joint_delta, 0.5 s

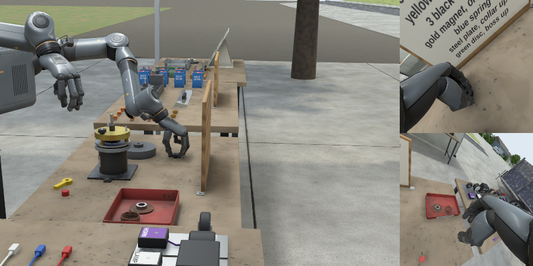R joints 127 84 -116 117 81 -67 79, 603 -265 293, 1 1 -100, 93 -37 0, 33, tips 17 22 123, 26 71 124, 6 71 124, -13 40 67. L joints 83 64 -107 100 46 -50 97, 664 238 17, 0 0 -100, -95 -30 0, 16, tips 16 -27 124, 25 -61 125, 6 -58 125, -13 -40 62. Torso joints 542. Base. Camera 1490 -1343 591, -40 87 -27, 91 42 1

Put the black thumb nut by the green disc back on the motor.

R500501500501499500501499t500500500i500500500m500500501r500500500 L516505488509505499503485t502478494i499510497m500511495r500500496
